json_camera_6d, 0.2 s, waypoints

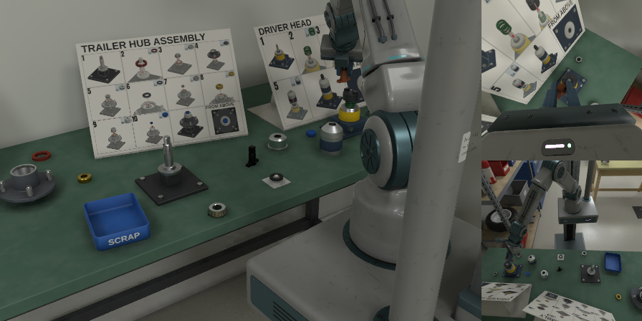R 275 -238 1433, 18 43 88, 96 12 -25, 17. Camera 648, -2 -88 -47
{"arm": {"position": [0.275, -0.238, 1.433], "rotation": [0.213, -0.893, 0.397, 0.960, 0.116, -0.254], "gripper": 0.017}}

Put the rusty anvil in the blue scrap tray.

{"arm": {"position": [0.230, -0.223, 1.398], "rotation": [0.143, -0.888, 0.436, 0.981, 0.068, -0.183], "gripper": 0.000}}
